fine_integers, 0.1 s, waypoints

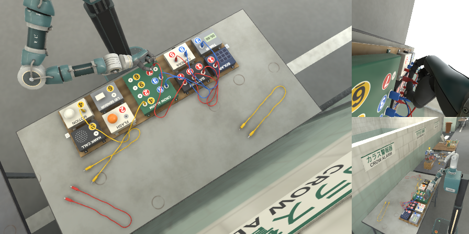R 366 83 80, 66 54 -53, -64 77 0, 0, tips 18 35 106, 22 56 108, 7 45 63, -10 43 56, -22 42 51. Base. Camera 876 -108 1187, -20 12 -97, 52 86 0
36563,8317,7971,-7315,20231,4035,23,1815,3518,10599,2167,5574,10804,679,4507,6288,-1002,4305,5575,-2198,4213,5059,0,0,0

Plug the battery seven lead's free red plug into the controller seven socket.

36705,8405,7201,-7184,19974,4096,0,1879,4225,10250,2027,4807,10345,679,4507,6188,-1014,4330,5565,-2136,4129,5110,27,-4,5
